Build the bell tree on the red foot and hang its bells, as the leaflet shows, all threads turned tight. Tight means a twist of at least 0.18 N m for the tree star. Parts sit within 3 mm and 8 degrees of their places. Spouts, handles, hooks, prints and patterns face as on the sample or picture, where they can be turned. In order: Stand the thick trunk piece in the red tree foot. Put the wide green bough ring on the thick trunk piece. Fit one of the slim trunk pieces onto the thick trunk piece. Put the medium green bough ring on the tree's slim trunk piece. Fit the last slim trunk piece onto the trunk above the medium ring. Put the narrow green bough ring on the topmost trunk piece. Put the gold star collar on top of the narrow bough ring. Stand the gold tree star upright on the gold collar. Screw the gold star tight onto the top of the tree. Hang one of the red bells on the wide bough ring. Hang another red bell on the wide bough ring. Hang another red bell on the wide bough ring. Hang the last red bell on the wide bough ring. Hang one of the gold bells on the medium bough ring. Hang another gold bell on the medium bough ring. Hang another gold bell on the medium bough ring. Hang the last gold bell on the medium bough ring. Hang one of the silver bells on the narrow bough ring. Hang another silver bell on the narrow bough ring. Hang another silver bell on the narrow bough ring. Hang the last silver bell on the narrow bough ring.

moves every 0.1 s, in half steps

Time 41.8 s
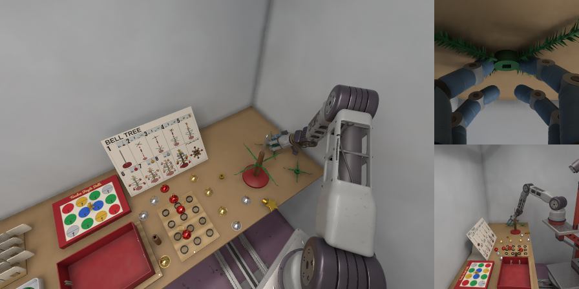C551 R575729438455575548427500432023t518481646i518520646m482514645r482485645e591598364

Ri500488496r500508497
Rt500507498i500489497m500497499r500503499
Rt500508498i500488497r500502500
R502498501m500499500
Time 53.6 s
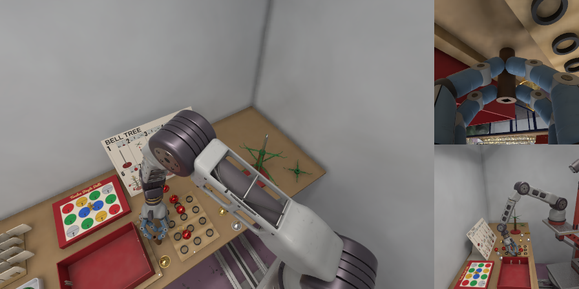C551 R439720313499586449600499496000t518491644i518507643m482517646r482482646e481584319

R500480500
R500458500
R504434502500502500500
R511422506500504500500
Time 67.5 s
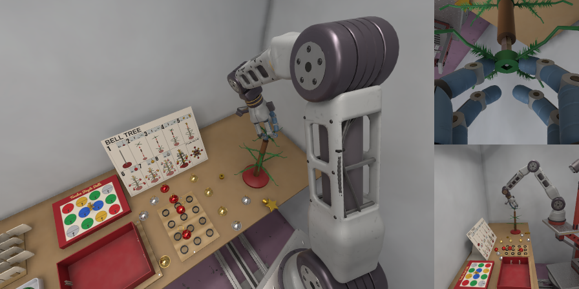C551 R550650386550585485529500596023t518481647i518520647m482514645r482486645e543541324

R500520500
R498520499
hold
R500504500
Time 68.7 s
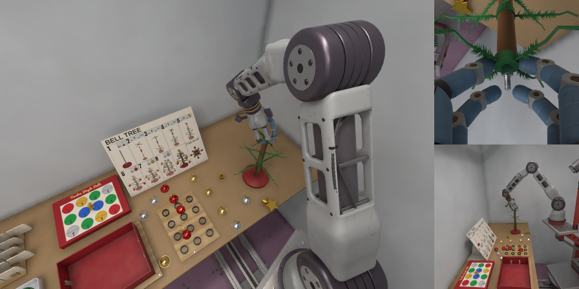C551 R550658386551585486528499596023t518481647i518520647m482514645r482486645e542543326

Rm500501500r500499500
Rt500499500i500501500m500502500r500498500
Rt500499500i500501500m500502500r500498500
Rt500497500i500503500m500504500r500496500
Rt500494500i500506500m500509501r500491501
Rt500492500i500508500m500511501r500489501
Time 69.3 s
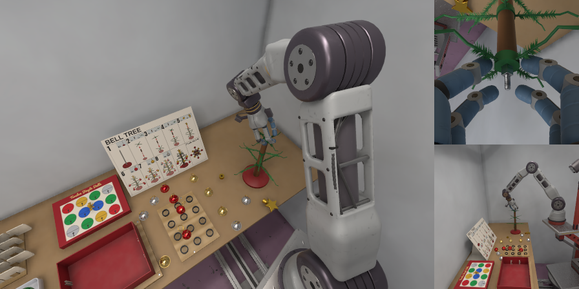C551 R550658386551585486527500596032t518477647i518524647m482519646r482481646e542543326

Ri500505500m500509501r500491501
Ri500502500m500506501
Rm500503500r500497500
hold
Rm500501500
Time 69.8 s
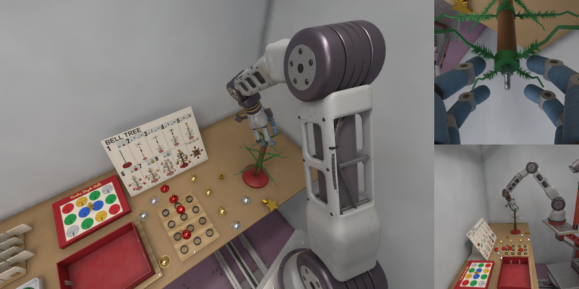C551 R550658386551585486527500596042t518471647i518529647m482529647r482471646e542543326

Rr500499500
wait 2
R489486503
R476470507
R460452511
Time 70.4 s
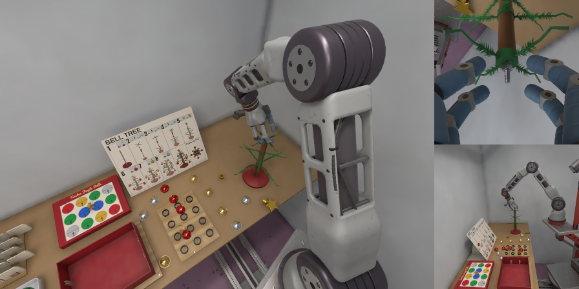C551 R547653387551585486527500596042t518471647i518529647m482529647r482471646e542543326

R448450513502502501500
R430478517504506502500
R416516521503510504500m500501500r500499500
R406548523503512504500
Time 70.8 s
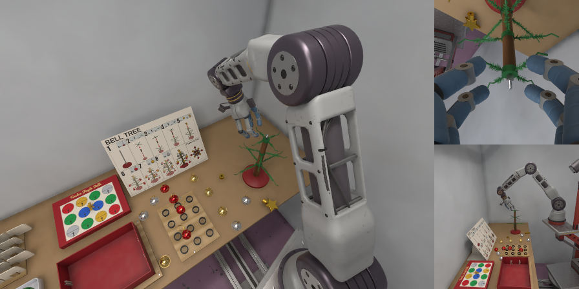C551 R531651391549586485532498595042t518471647i518529647m482529647r482471646e536545327

R406564523504514505500
R411578519503516506500
R419586512505514507500
R430598504505512507500
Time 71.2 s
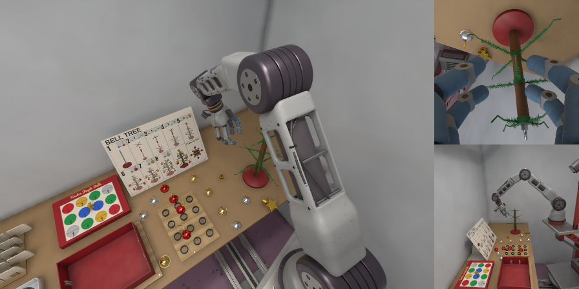C551 R514666394544588483541497591042t518471647i518529647m482529647r482470646e525558336

R444606495504512509500
R461612488502510510500
R473614483502508510500
R480618478502506508500
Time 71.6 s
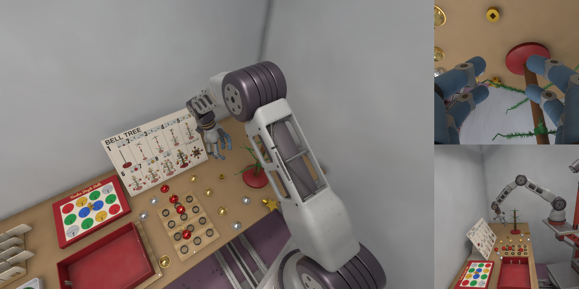C551 R504693391537591481549498587042t518471647i518529647m482529647r482470646e518570343

R485616476502506508500
R492608477501506507500
R499594481501504507500
R503570486
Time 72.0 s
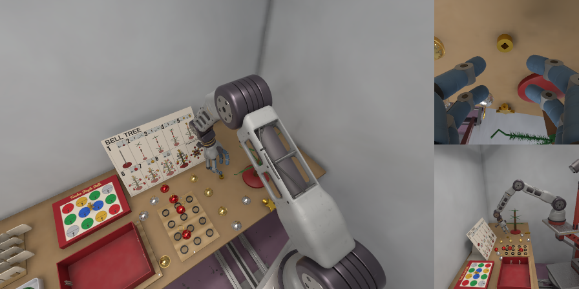C551 R503712387533592480552500586042t518471647i518529647m482529647r482470646e514581348

R506546489
R503524495
hold
hold
R502500501
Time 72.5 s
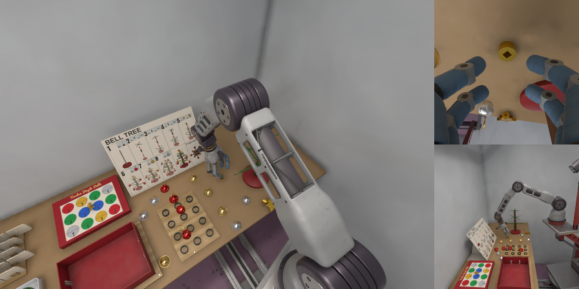C551 R503719386532593481552500586042t518471647i518529647m482529647r482470646e513585350

hold
R500500500
R501506498
R506518497
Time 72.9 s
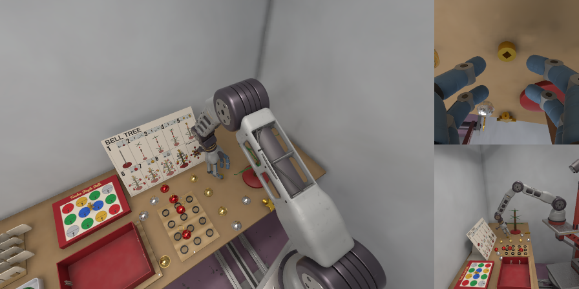C551 R504720385532593481552500586042t518471647i518529647m482529647r482470646e513585350

R512530495500502500500
R513536493
R513536493t500505500i500496500m500496500r500503500
R510532494t500508500i500492500m500493500r500507500
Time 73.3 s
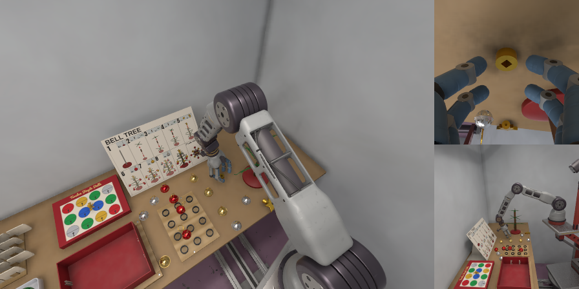C551 R506727384532593480552500585038t518473647i518527647m482528647r482472646e513589352

R509522496t500511500i500489500m500490500r500510500
Rt500506500i500492500m500489500r500511500
Rt500506499i500494499m500495500r500505500
Rt500502499i500499499m500495500r500505500
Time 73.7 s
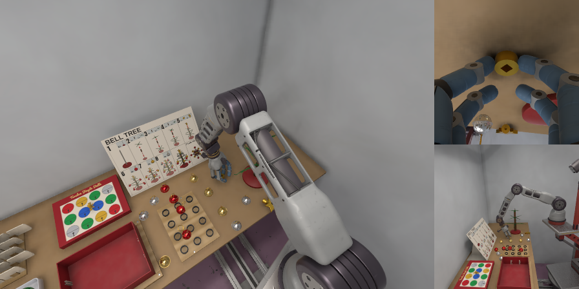C551 R507729384532593480552500585022t518481647i518520647m482518647r482482647e513591353

Rt500504499i500495498m500497499r500503499
Rt500507497i500489496m500492497r500507497
Rt500508497i500487496m500492496r500508496
Rt500508497m500493497
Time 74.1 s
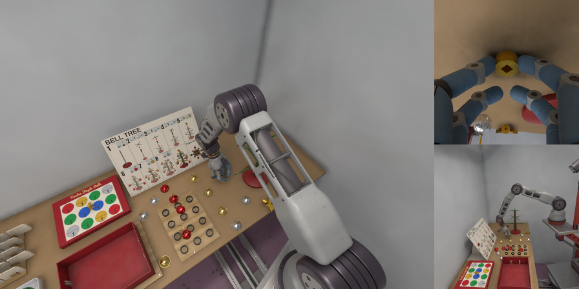C551 R507729384532593480552500585020t518482646i518518646m482510644r482489643e513591353

Rr500504499
Rt500508497i500488496
hold
R500490500t500509497i500487496m500499500r500501500
R500470500
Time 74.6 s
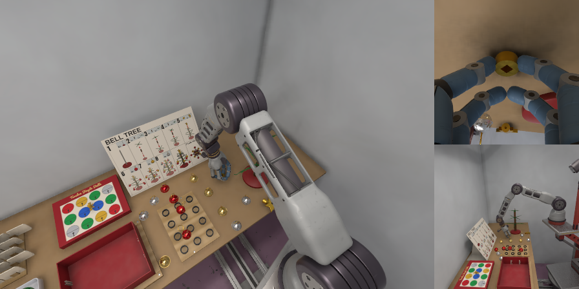C551 R507727384532593480552500585020t518483646i518518646m482508643r482492643e513590352

R498444499500502500500
R499424497502506501500
R500406496504516500500
R500390491508528502500
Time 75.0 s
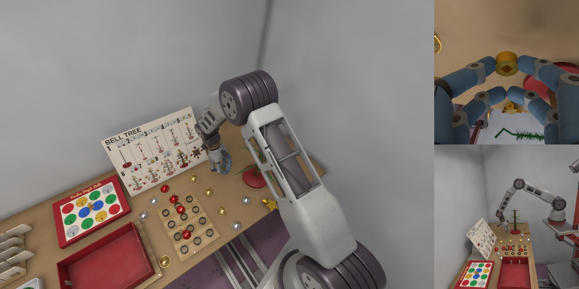C551 R507710383530593480559498581020t518483646i518518647m482507643r482492643e516578348

R502380492510536503500
R508372498509544505500
R519374512503548506500
R530380529500552509500
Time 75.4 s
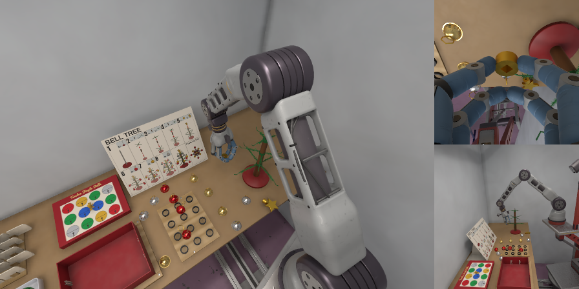C551 R509684384519596477582497557020t518483646i518518647m482507643r482492643e526559338

R540388544495554509500
R554392547491554509500
R569398537490554506500
R582404516490552502500
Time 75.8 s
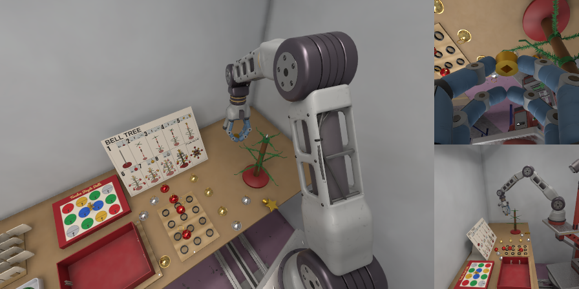C551 R521661392503595468598504520020t518483646i518518647m482507643r482492643e541551336

R590410493491550500500
R595418475493546496500
R590434466494542494500
R580454465494536494500
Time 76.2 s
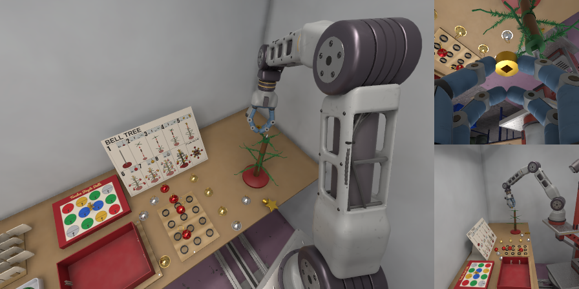C551 R540645387493593464599502487020t518483646i518518647m482507643r482492643e554542328

R561482474493526496500
R534512486496514498500
R514528496
hold
